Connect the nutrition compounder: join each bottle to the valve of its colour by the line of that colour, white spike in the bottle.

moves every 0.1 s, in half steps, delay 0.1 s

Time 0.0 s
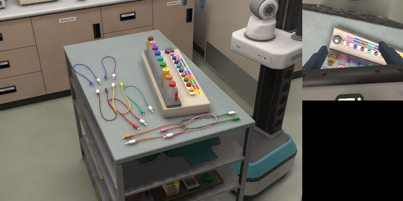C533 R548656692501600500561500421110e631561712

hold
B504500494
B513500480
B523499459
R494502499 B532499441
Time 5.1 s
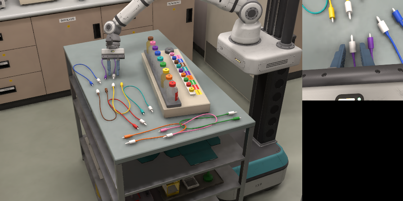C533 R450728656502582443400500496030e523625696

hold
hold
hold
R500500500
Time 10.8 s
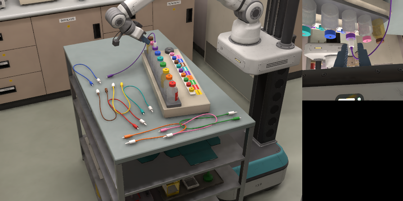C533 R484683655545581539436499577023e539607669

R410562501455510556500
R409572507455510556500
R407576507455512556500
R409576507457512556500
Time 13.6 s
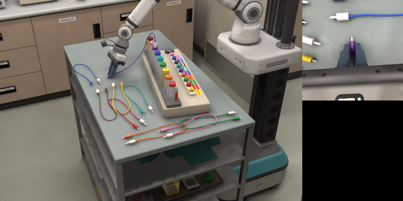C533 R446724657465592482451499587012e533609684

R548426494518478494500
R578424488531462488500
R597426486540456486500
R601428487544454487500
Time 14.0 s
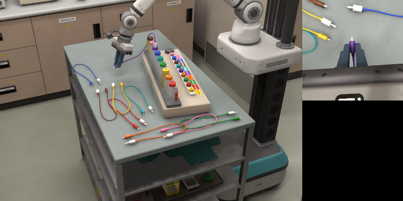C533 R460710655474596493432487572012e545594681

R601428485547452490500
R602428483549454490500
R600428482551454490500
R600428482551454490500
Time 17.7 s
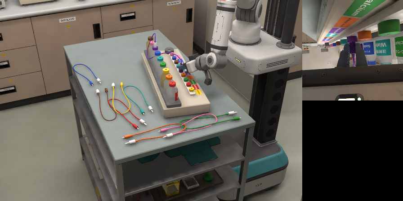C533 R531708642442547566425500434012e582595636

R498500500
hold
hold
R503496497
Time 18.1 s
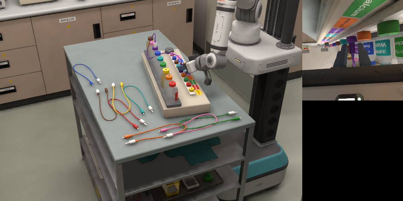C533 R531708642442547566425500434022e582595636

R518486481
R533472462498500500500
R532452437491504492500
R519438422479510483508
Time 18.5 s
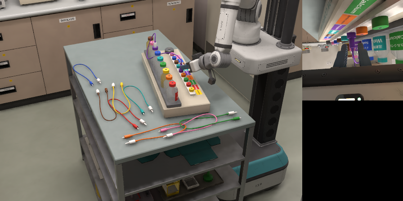C533 R536700631445553565424500435022e587591638

R486436421465516474500
R454438427452520465500
R431442430445520462500
R420450434443520461500
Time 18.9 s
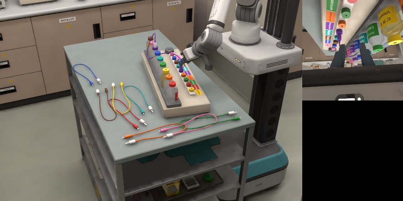C533 R528689617468581550416500446030e584582650

R412468434440518463500
R404486434438516466500
R401508436437514468500
R406528435439512471500
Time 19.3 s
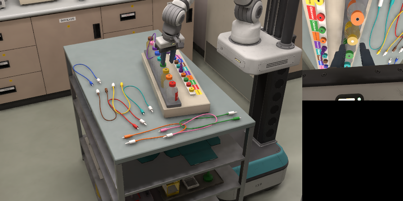C533 R509685602497599510410501457030e570586656

R423562439442510473500
R446590446446508476500
R466600456453508482500
R481596463460508487500
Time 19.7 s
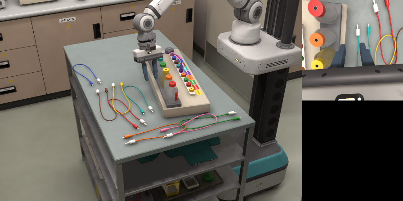C533 R495703588515593467407502464030e553600656

R493584474469506491500
R500570482479504493500
R504552491488502497500
R505534497494502499500
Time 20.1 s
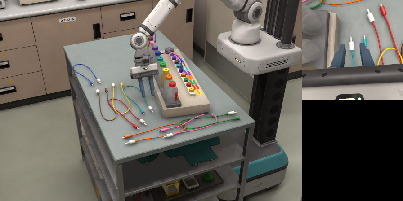C533 R494715585517587454406500466030e546608655

R504516501
hold
hold
hold
R504524499
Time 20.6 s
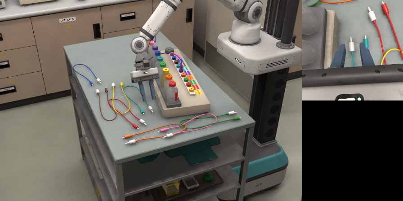C533 R495717585517587453406500466030e546609655

R507548497500498500500
R506550499
R504536501
R502520500
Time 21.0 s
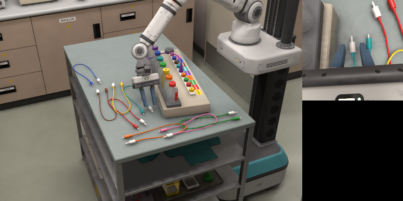C533 R496727585517587453406500466030e543614653

R500512500500500500470
R500506500
hold
hold
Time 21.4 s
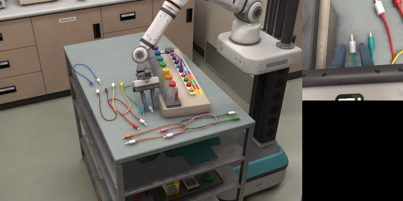C533 R496728585517587453406500466014e543616652

hold
hold
R500494500
R496470501502498502500
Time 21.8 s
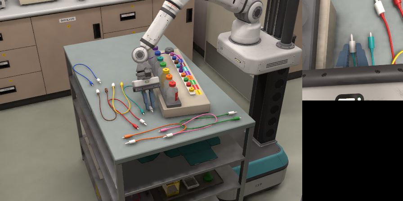C533 R496728585517587453406500466013e543615652

R492440507505494507500
R489418524520486521500
R487408542536476534500
R497410554544472542500
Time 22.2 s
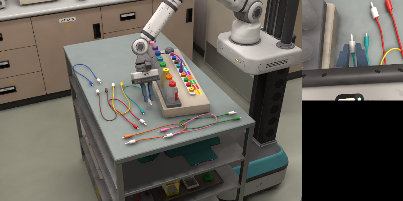C533 R494715588511592463409494458013e550604655

R509416561545472546500
R517422565545472548500
R517426565544470550500
R515430565542470550500
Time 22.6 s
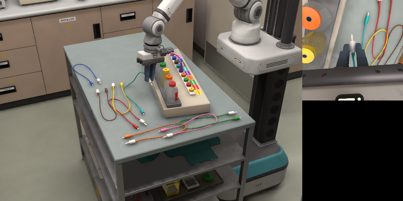C533 R495697602481598494426482436013e567587658

R515434565541472548500
R516442567539472545500
R518450567537470545500
R522460568537468545500
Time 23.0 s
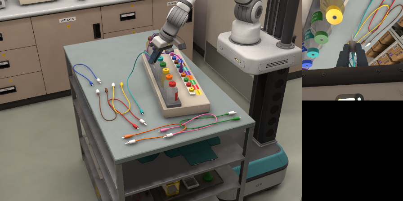C533 R499684616448584513450482416013e581576664

R526470569536470542500
R527482563533472538500
R525494556530474533500
R519508545523478527500
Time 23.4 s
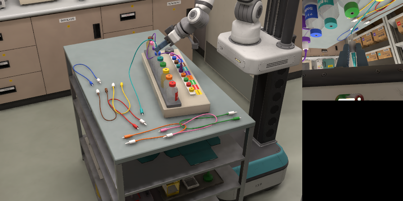C533 R504678630422561516475493404013e588571668

R514520532514482519500
R507524514508490510500
R502522502
R500514500
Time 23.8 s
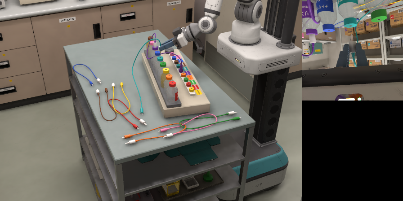C533 R507683636414549513486500401013e587573666

hold
hold
hold
hold
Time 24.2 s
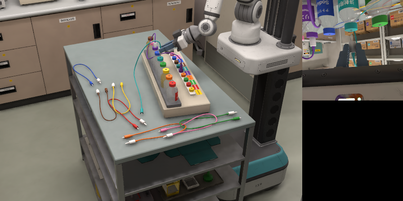C533 R507683636414549513486500401013e586573665

hold
hold
hold
hold
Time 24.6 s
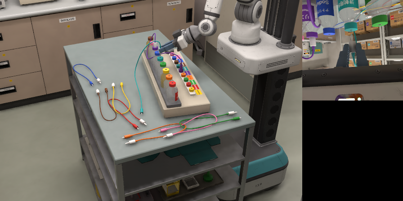C533 R507683636414549513486500401013e586573665

hold
hold
hold
hold
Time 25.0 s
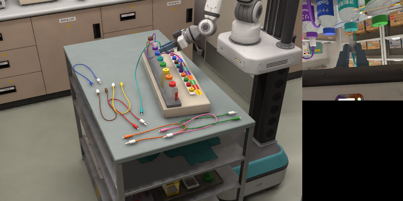C533 R507683636414549513486500401013e586573665

hold
hold
R498506500
R498512500
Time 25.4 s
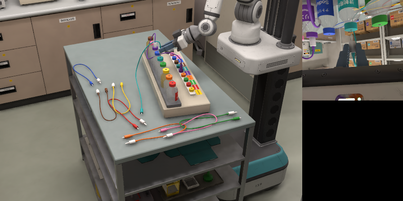C533 R507684636414549513486500401013e586574665

R498516500
R500520500
R502524502
R500530500500500500500
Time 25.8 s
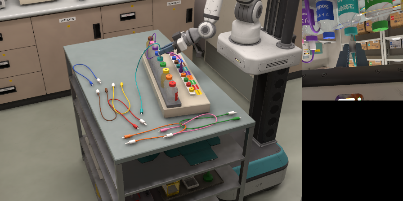C533 R507687636414549513485500401014e584576662

R498528500
R498530500
R498528500
hold
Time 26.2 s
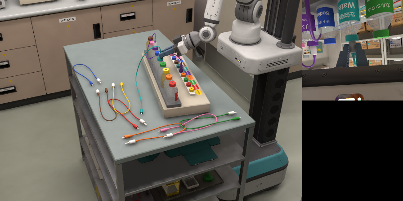C533 R507689636412546513485500401014e582578659

hold
hold
hold
hold
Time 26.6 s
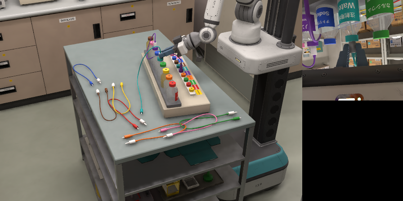C533 R507689636412546513485500401013e582578659

hold
hold
R498512500499500496500
R498502500500500498510
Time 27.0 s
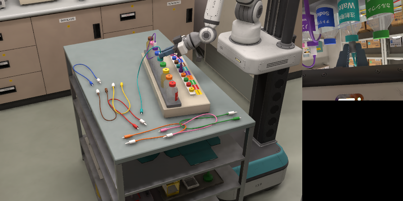C533 R507689636412546513485500401013e582578659

R498500500500500500507
hold
hold
R504498499
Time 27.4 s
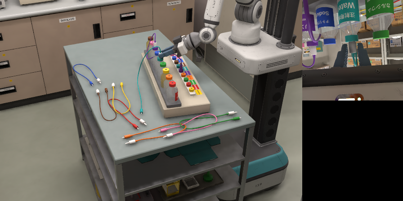C533 R506689636412546513485500401020e582578660

R528486496
R549472490498502498500
R560462478488512487500
R553462462478522477509
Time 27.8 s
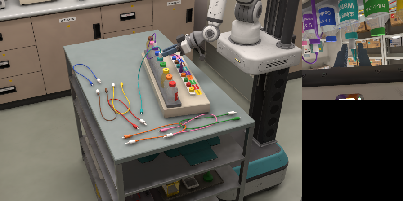C533 R515684634415550515481497402020e590573663

R523474450468532467500
R490486441460538457500
R468496438454538455500
R462500439452538457500
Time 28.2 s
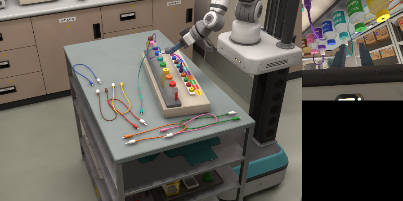C533 R515680621437576517453480414029e591571667

R460504440452536457500
R458508440450536459500
R455514441450536459500
R455522441450534459500
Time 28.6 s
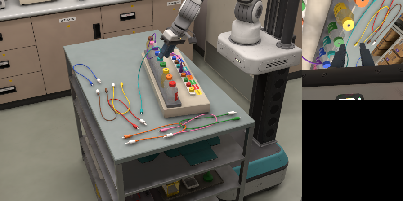C533 R506682608467595498424473441029e580576665

R456538439448534458500
R454556437448534458500
R455574435449532460500
R456588437450528465500
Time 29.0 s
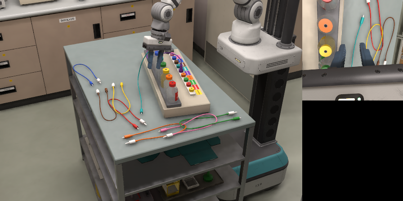C533 R496693594493594467406483471029e563588662

R459590444455526470500
R463586451461524473500
R474574460468518479500
R482560472474514486500
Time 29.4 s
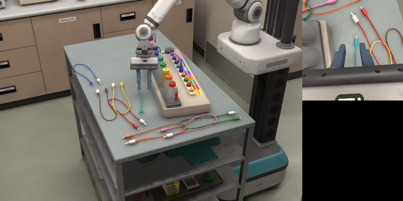C533 R487711583502581442400496492029e547605658

R491544484485508493500
R499530494493504494500
R502516498
hold
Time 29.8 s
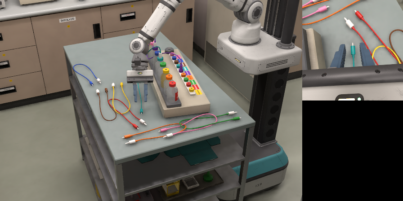C533 R486718581503577436400500496029e543611657

R502500500
hold
R500504500502500500500
R500522500508502502500
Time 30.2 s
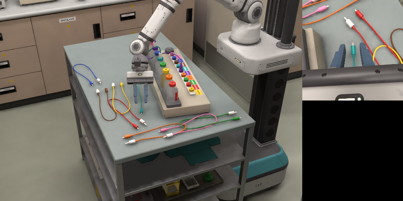C533 R486719581502577437400500496029e543611656

R502542498514504501500
R503546497512502501500
R502534498506500499500
R502520502
